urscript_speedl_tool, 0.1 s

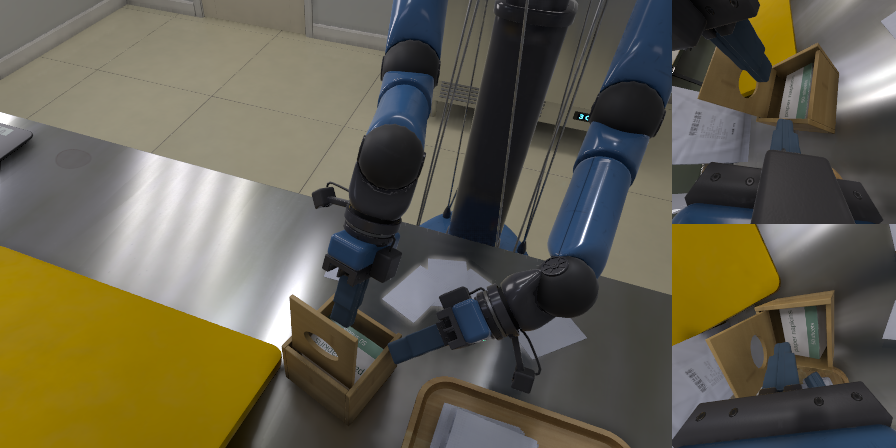R 9 572 399, -24 91 -35, 57 42 70, 0. L 85 612 367, -86 50 -10, 39 77 51, 0. Camera 1559, 0 71 70, 100 0 0

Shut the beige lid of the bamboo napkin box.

speedl(in_tool([0.028, -0.118, -0.190, 0.16, -0.37, 0.03]), a=5) # right
rq_move(254) # right
speedl(in_tool([0.000, 0.000, -0.001, 0.00, 0.00, 0.00]), a=5) # left
rq_move(255) # left
